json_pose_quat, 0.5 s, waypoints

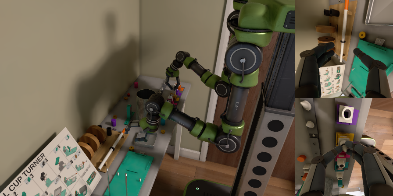R 431 -392 895, -10 -2 -99, -98 -18 10, 5, tips 0 -11 145, 12 11 147, -12 11 147. L 507 202 929, 71 0 -71, -71 0 -71, 47, tips 0 33 145, 12 -31 147, -12 -31 147. Base. Camera 157 1104 1751, 25 -81 -53, -95 -30 2
{"right": {"position": [0.431, -0.392, 0.895], "rotation": [0.040, 0.767, -0.640, -0.033], "gripper": 0.005, "thumb": [0.000, -0.011, 0.145], "index": [0.012, 0.011, 0.147], "middle": [-0.012, 0.011, 0.147]}, "left": {"position": [0.507, 0.202, 0.929], "rotation": [0.271, -0.653, 0.653, -0.271], "gripper": 0.047, "thumb": [0.000, 0.033, 0.145], "index": [0.012, -0.031, 0.147], "middle": [-0.012, -0.031, 0.147]}, "base": [0.000, 0.000, 0.000]}

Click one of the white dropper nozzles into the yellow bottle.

{"right": {"position": [0.431, -0.393, 0.895], "rotation": [0.041, 0.767, -0.640, -0.033], "gripper": 0.010, "thumb": [0.000, -0.015, 0.145], "index": [0.012, 0.015, 0.146], "middle": [-0.012, 0.015, 0.146]}, "left": {"rotation": [0.271, -0.653, 0.653, -0.272], "index": [0.012, -0.032, 0.146], "middle": [-0.012, -0.032, 0.146]}}
